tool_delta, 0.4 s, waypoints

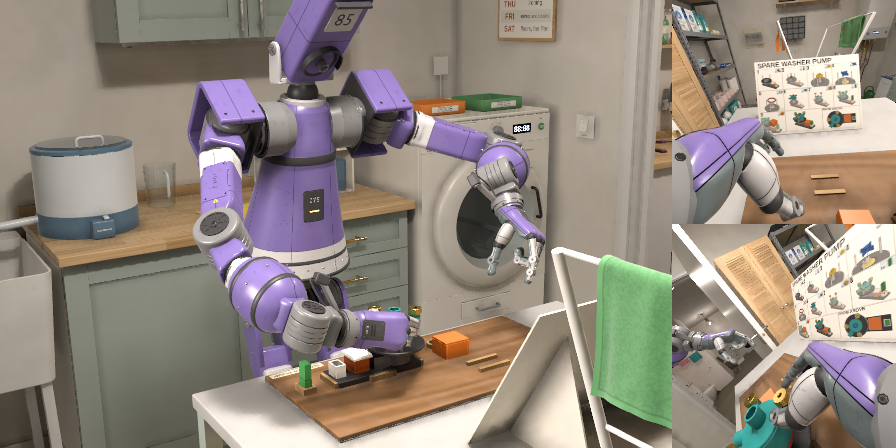R 102 547 1432, 33 34 88, 94 0 -35, 19, tips 15 23 124, 15 71 125, 6 44 74, -10 40 66. L 329 500 1569, -33 88 -33, -71 0 71, 45, tips 15 -6 125, 15 -88 126, 6 -44 74, -10 -40 66. Base. Camera 665, -1 24 97, 100 3 0

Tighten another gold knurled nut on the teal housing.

R500500500500500500489t500509499i501489499m500500500r500500500 L500500500500500500499t500500500i500500500m500500500r500500500
